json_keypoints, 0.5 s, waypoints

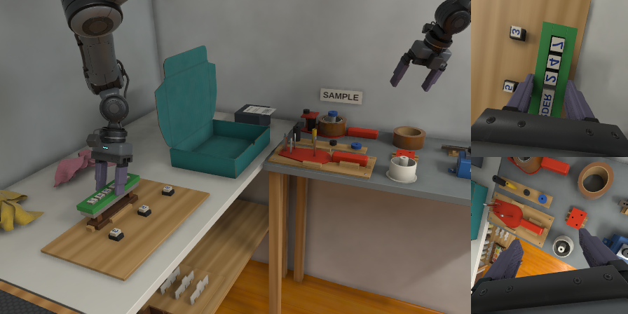R 593 -131 270, 26 31 -91, 36 -91 -21, 94. L 176 637 86, -32 6 -94, 21 98 0, 51. Base. Camera -627 100 593, 88 22 -43, 22 -97 -4
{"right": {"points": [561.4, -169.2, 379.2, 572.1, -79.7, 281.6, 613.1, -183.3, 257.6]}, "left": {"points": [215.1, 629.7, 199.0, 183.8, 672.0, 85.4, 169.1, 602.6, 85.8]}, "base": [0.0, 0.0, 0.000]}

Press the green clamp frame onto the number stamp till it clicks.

{"right": {"points": [561.2, -168.2, 378.5, 571.9, -78.6, 281.0, 612.9, -182.2, 257.0]}, "left": {"points": [215.4, 629.7, 199.8, 187.3, 682.6, 86.1, 167.4, 592.8, 86.4]}, "base": [-0.2, 0.4, -0.001]}
